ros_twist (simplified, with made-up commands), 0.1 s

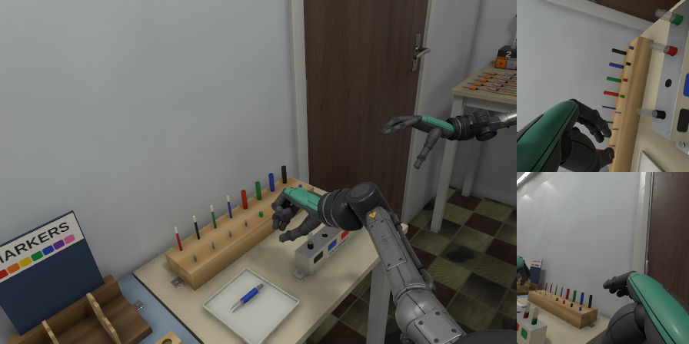R 488 -127 141, 31 79 -53, 69 19 70, 96, tips 15 -12 123, 21 106 124, 4 106 125, -13 107 122, -28 104 102. L 523 297 127, 51 41 -75, -81 53 -26, 13, tips 15 -33 124, 23 -61 125, 6 -61 125, -10 -41 66, -22 -40 59. Base. Camera 114 709 610, 64 -57 -51, -70 -70 -10

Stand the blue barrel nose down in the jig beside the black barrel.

right_twist: {linear: {x: 0.000, y: 0.000, z: 0.000}, angular: {x: 0.00, y: 0.00, z: 0.00}}
right_gripper: {position: 0.096}
right_thumb: {thumb_x: 0.000, thumb_y: 0.000, thumb_z: 0.000}
right_index: {index_x: 0.000, index_y: 0.000, index_z: 0.000}
right_middle: {middle_x: 0.000, middle_y: 0.000, middle_z: 0.000}
right_ring: {ring_x: 0.000, ring_y: 0.000, ring_z: 0.000}
right_little: {little_x: 0.000, little_y: 0.000, little_z: 0.000}
left_twist: {linear: {x: 0.027, y: 0.154, z: -0.007}, angular: {x: -0.76, y: 0.60, z: 0.52}}
left_gripper: {position: 0.014}
left_thumb: {thumb_x: 0.000, thumb_y: 0.000, thumb_z: 0.000}
left_index: {index_x: 0.000, index_y: 0.000, index_z: 0.000}
left_middle: {middle_x: 0.000, middle_y: 0.000, middle_z: 0.000}
left_ring: {ring_x: 0.000, ring_y: 0.000, ring_z: 0.000}
left_little: {little_x: 0.000, little_y: 0.000, little_z: 0.000}
cmd_vel: {linear: {x: 0.000, y: 0.000}, angular: {z: 0.00}}
